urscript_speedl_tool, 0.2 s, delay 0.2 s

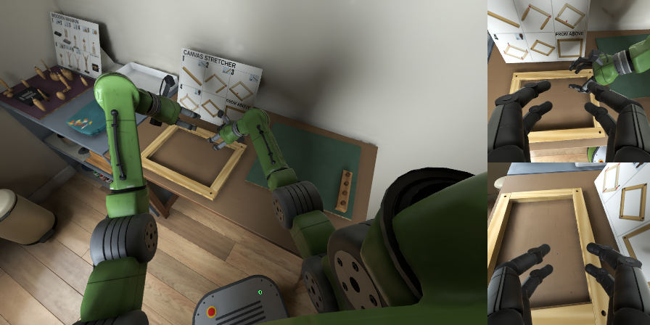R -113 637 597, -61 70 37, 52 -1 86, 54, tips 18 -35 147, 18 35 147, -18 34 146, -18 -34 146. L -189 459 520, 33 76 55, 85 1 -52, 53, tips 18 35 146, 18 -35 146, -18 -34 146, -18 34 146. Base. Head -19 54. Camera 728, 0 81 59, 100 0 0

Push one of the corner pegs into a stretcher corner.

speedl(in_tool([-0.003, 0.014, 0.015, 0.01, -0.01, 0.01]), a=5) # right
rq_move(146) # right
set_thumb([0.000, 0.000, 0.000]) # right
set_index([0.000, 0.000, 0.000]) # right
set_middle([0.000, 0.000, 0.000]) # right
set_ring([0.000, 0.000, 0.000]) # right
speedl(in_tool([0.005, -0.010, 0.019, -0.02, -0.02, -0.01]), a=5) # left
rq_move(147) # left
set_thumb([0.000, 0.000, 0.000]) # left
set_index([0.000, 0.000, 0.000]) # left
set_middle([0.000, 0.000, 0.000]) # left
set_ring([0.000, 0.000, 0.000]) # left
set_base([0.009, -0.002, 0.00])
set_head([0.00, 0.00])
